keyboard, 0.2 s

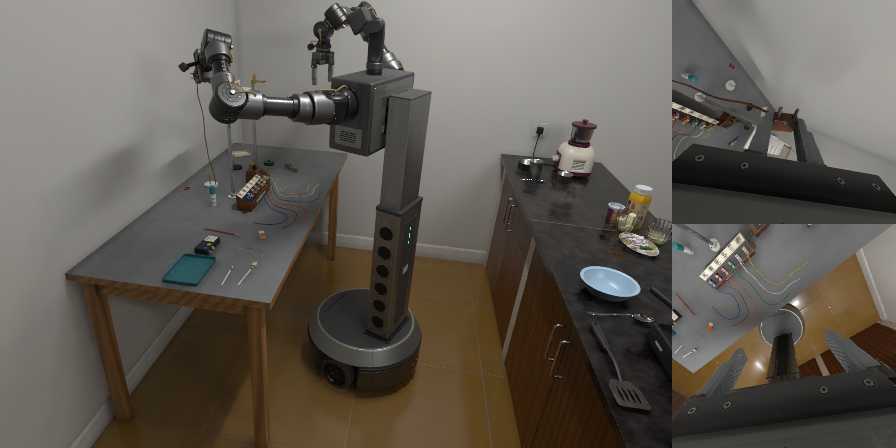R -46 371 2125, 0 100 0, 55 0 84, 110. L -514 320 1827, -46 50 73, -21 -86 46, 29. Base. Camera 1689, 2 45 89, 100 -4 0

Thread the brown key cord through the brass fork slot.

L> x28 B -35 0 -0.5
